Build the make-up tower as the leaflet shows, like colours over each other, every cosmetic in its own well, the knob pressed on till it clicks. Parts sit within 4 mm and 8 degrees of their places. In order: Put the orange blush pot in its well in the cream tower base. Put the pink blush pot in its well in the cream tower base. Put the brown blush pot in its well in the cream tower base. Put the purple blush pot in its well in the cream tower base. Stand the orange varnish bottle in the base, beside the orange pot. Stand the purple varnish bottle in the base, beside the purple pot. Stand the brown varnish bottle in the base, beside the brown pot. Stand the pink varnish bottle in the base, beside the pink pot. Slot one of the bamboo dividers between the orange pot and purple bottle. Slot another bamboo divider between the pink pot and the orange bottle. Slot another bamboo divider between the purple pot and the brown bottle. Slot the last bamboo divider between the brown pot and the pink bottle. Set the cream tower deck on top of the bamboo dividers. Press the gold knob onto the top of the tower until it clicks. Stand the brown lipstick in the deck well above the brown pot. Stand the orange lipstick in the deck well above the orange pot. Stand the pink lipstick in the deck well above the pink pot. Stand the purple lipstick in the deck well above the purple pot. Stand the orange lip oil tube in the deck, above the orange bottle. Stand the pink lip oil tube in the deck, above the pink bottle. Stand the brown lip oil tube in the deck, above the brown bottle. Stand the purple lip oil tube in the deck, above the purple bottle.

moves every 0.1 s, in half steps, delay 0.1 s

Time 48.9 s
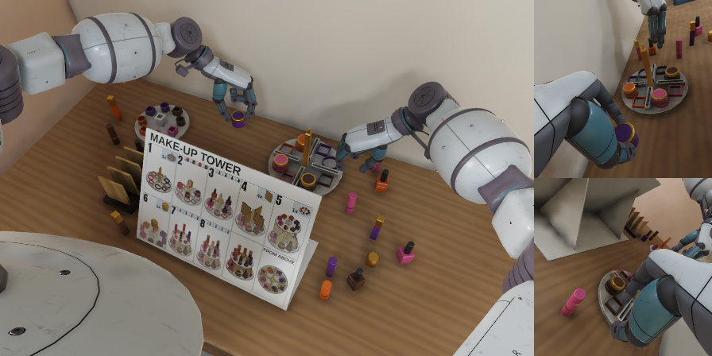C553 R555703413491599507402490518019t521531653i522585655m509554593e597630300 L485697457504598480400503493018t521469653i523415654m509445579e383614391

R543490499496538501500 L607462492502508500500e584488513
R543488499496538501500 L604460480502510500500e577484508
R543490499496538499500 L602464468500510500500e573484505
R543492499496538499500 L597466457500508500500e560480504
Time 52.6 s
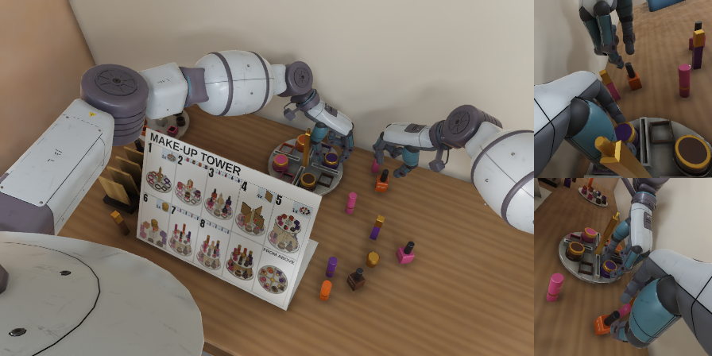C553 R575704413495600504436494576019t521531653i523585655m509554593e608622285 L541718432501598480401503509021t522470653i523413655m509444579e427629390

R498530500500508498500e498502502 Li500499500
R498534500t500504500i500496500e497506503 Lt500503500i500497500
R500528500t500503500i500496500e497510503 L500496502t500508500i499493500m500501504
R500516500t500503500i500496500e498510500 L500478500t500508500m500500507
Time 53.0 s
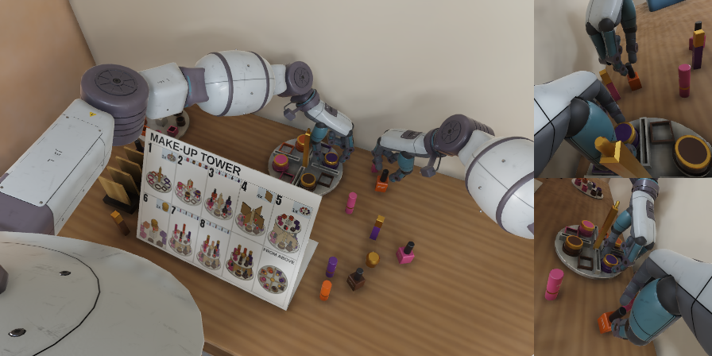C553 R574711413496600503438495579011t521536653i523580655m509554593e607623286 L541718432501598480401503509028t521475653i522408655m509445581e427629390

Rt500503500i501496500e500504500 L500456500t500497500i500502500m500501513
Rt500503500i501495500 L500424500t500493500e486446509
Rt500503500 L498402500t500493500e484434510
Rt500503500i500496500 L494388501t500496500i500505500e477426507
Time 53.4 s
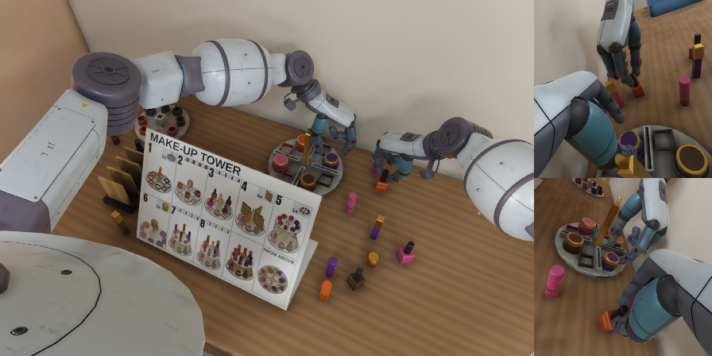C553 R574711413496600504438495579006t522539653i524575655m509554593e607624286 L541705432502598481401503509022t522471653i522411655m509445592e424619392

Rt500503500i500496500 L484388501500500502500i500502500
R500502500t500504500i500495500 L465394501t500493499i501507499m500500498
R500498500t500502499i500497499 L446404503502498500500t500499500i500502500m500500501e432436506
R500482500t501508498i502491497m500500497 L420428507502498500500t500496499i500505499m500501500e411446503
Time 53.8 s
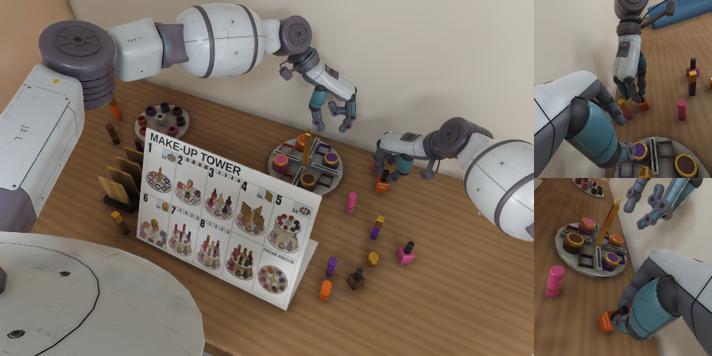C553 R574711413496600504438495579003t522541653i524573655m509554593e607624286 L535683432501598482400503509015t522466653i523417654m509445592e414606393

R500458500t501515495i502485494m500499496 L402452509502498500500t500503500i500498500m500500501e400458499
R500426502t502517495i503484494 L387482508502498500500i500499500e393478496
R498406502t502517495i503484494m500500496 L383502509502496500500e392490492
R490396512m500500496e502446500 L383516509502496500500e393500488
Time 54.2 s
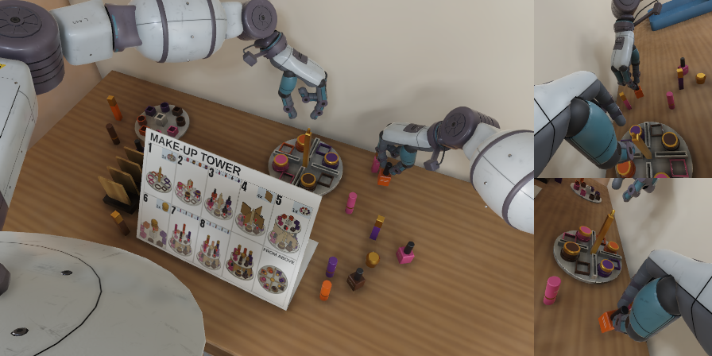C553 R574695413497600504439495579001t521542653i525571655m509554588e609617284 L511678434502599486400503506018t521469653i523415654m509445593e393599392

R479404527500502502500m500500496e493448516 L385524508502496500500e399506485
R456432552500506502500m500500496 L387524508504498499500e402506480
R440466572498510500500 L386522510504498499500e405508477
R423492582498512498500m500500496 L386524510504496501500e406510473
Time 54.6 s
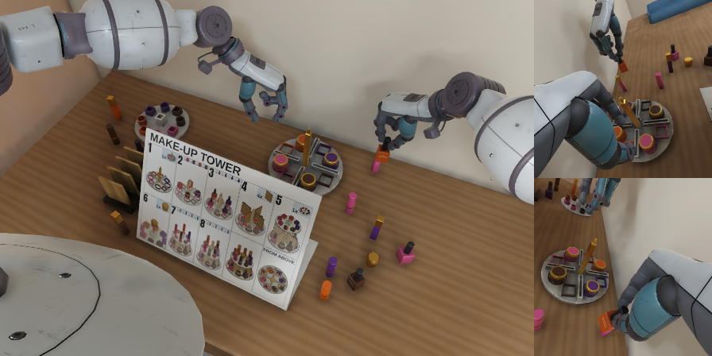C553 R567683422496600504442494581001t521542653i525571655m509554583e604608292 L491681436503599489400504505018t521469653i523415654m509445593e372600388

R421506580500512498500 L386528510502496502500e410514470
R416506575502512500500m500501497 L388522510502496500500e413514467
R410506566502512500500 L387520508504498499500e417512465
R403506555502512500500 L387520508504498499500e418512460
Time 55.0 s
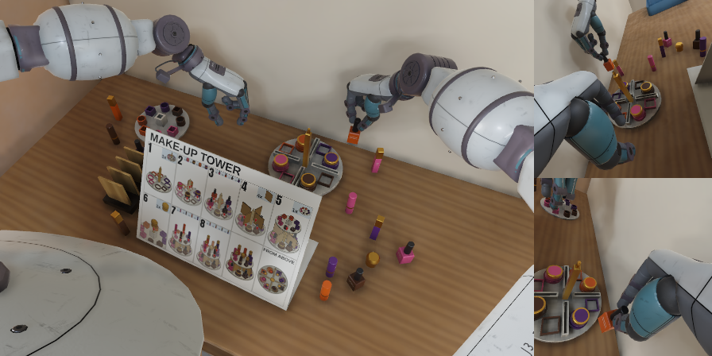C553 R548685439496600504449495586001t521542653i525571655m509555580e593606307 L464687438504600492400504502018t521469653i523415654m509445593e354603381

R395508543502512500500 L387524506504496499500e422514459
R392508529500512500500 L385524508e423516455
R388508520500512500500 L387524508504496501500e429516456
R390516513502512498500 L388522510e433512453
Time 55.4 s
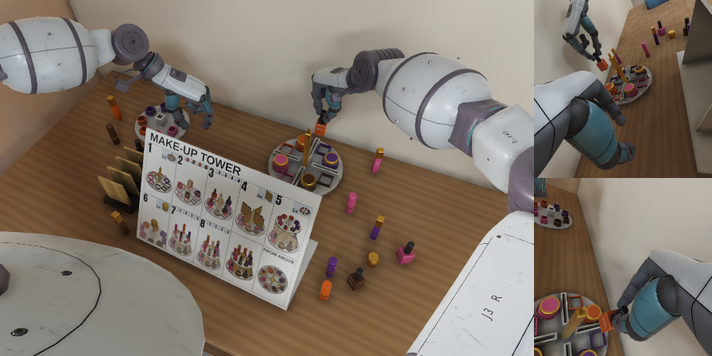C553 R526686445497600504457495590001t521542653i525571655m509555580e582599318 L441692440505600495400505499018t521469653i523415654m509445593e338606372

R399532507502510498500 L387524508504496499500e437516454
R423558502500508500500 L387524508504496499500e439518452
R453576502 L389526509504496499500e445516454
R480572502 L395528508e454514459
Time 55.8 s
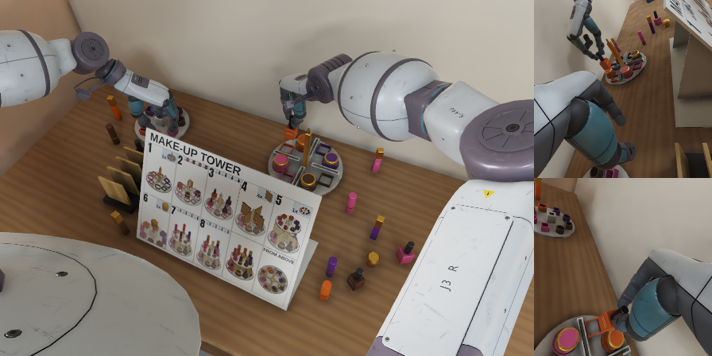C553 R512696445497600504461496592001t521542653i525571655m509555580e570596327 L421696441506600498400506497018t521469653i523415654m509445593e325610363

R496552501e492530510 L406532508502498502500e461514463
R502524502502502500500e498514502 L429528505504498501500e474510475
L455526501
L482516500
